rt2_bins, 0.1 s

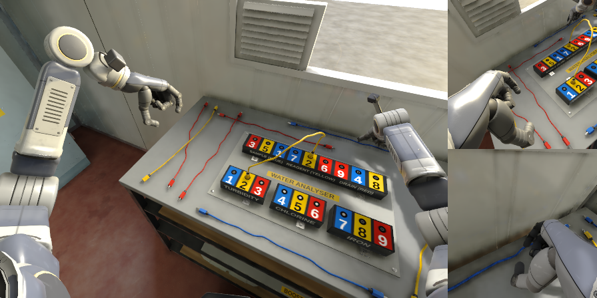R 714 -491 847, 40 13 -91, 31 -95 0, 17, tips 17 24 107, 17 70 107, 6 43 74, -10 40 66, -22 39 60. L 520 195 1052, -19 -28 -94, -83 55 0, 38, tips 15 -10 115, 15 -84 116, 7 -43 74, -10 -40 66, -22 -39 59. Base. Camera 114 7 1386, 68 6 -73, 9 -100 0

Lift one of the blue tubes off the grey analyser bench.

0 128 128 128 128 128 128 210 128 128 128 128 128 128 128 128 128 128 128 128 128 128 128 128 128 128 128 128 128 154 128 128 128 128 128 128 128 128 128 128 128 128 128 128 128 128 128 128
